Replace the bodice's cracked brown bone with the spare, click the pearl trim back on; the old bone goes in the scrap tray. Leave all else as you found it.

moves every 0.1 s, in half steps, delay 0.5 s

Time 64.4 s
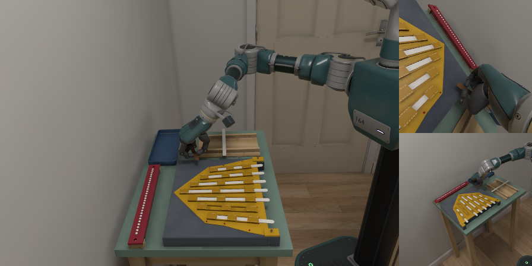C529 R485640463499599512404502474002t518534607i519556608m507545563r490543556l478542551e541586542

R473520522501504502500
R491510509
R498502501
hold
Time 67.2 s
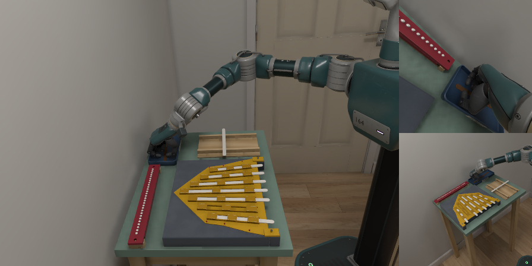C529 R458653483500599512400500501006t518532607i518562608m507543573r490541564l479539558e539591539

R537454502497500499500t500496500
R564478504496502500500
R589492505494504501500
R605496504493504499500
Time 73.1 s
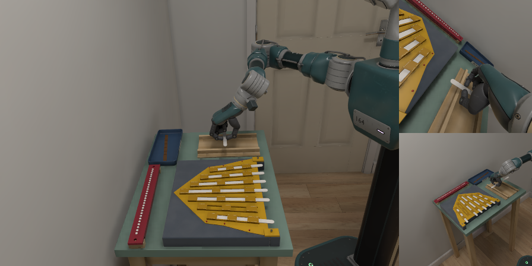C529 R513640483500600500400500503002t518534607i519556608m507545562r490542556l478542551e560589564

R552498420498462501500
R552498420500462500500
R552498420499460498500
R550500421497460499500
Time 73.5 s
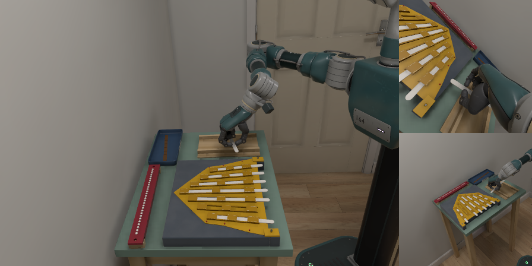C529 R520640471500600500402500482002t518534607i519556608m507545562r490542556l478542551e554588559

R550500421497462499500
R550500421500462500500
R552498420500462500500e468494431
R552498420498462501500e472492431
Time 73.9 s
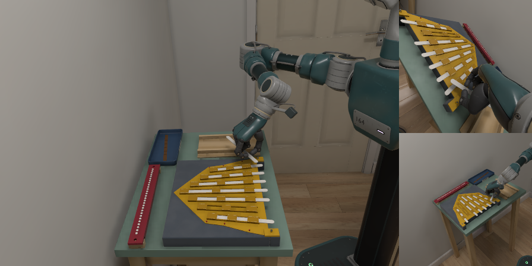C529 R531640454500600500410500456002t518534607i519556608m507545562r490542556l478542551e546587549

R552500420497462499500
R551500423499462498500
R551498423500462500500
R550498421498462501500
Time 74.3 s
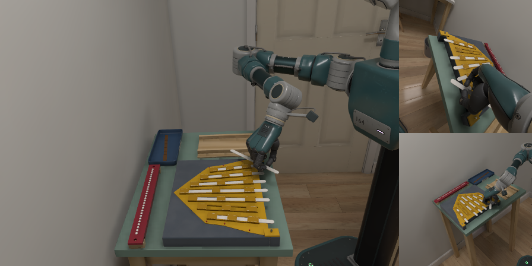C529 R541640438501600500427501432002t518534607i519556608m507545562r490542556l478542551e538587536

R550500421497462499500
R549500424499462498500
R545504433500466500500
R537508444498472501500
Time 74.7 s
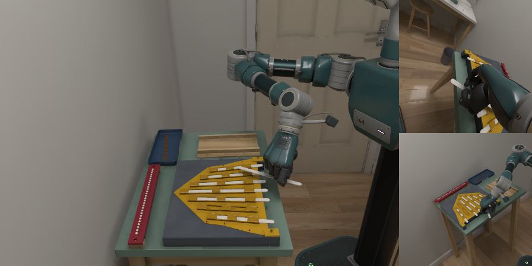C529 R552640421501600500448501414002t518534607i519556608m507545562r490542556l478542551e532585520

R525516465497484499500
R512522483500492500500
R504516496
R504506498498500501500
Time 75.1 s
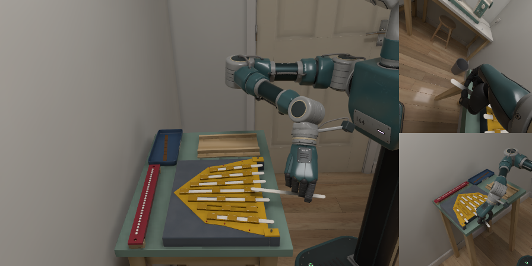C529 R562640405502600500474501403002t518534607i519556608m507545562r490542556l478542551e529586503

hold
hold
hold
hold
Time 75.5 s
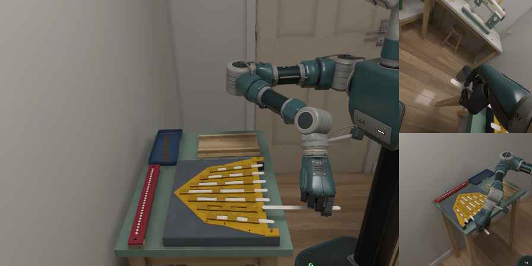C529 R567643397501600500488501401002t518534607i519556608m507545562r490542556l478542551e529588494

R502500499
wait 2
R502506499500502500500
R503512501501504502500
R496514502
R487510502
R481504503
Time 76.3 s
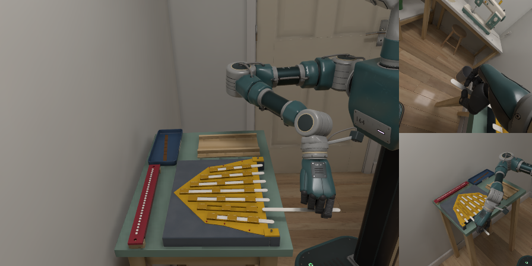C529 R567644397501600500488500401002t518534607i519556608m507545562r490542556l478542551e529589494

R477500503
R474500502
R468500503
R456500506e500492527
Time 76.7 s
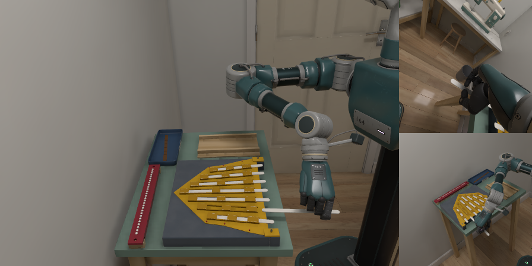C529 R566646397501600500486500401002t518534607i519556608m507545562r490542556l478542551e529590494

R441500507
R435500508
R435500508
R435498508
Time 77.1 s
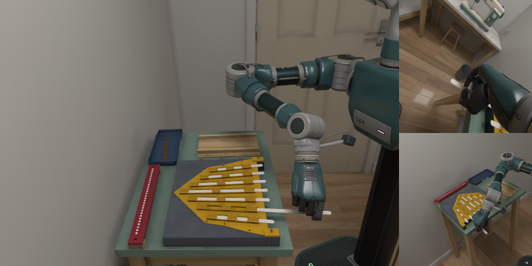C529 R561646398501600500486500401002t518534607i519556608m507545562r490542556l478542551e529590497

R436498507
R445500505
R453502505
R466500504
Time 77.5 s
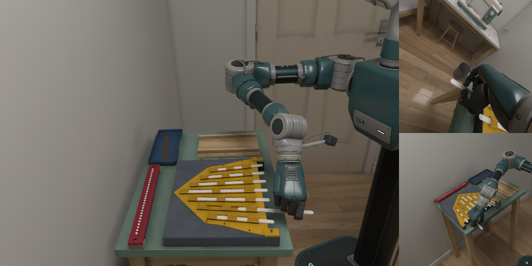C529 R549646399501600500486500401002t518534607i519556608m507545562r490542556l478542551e529589503

R477500503
hold
hold
R502502499
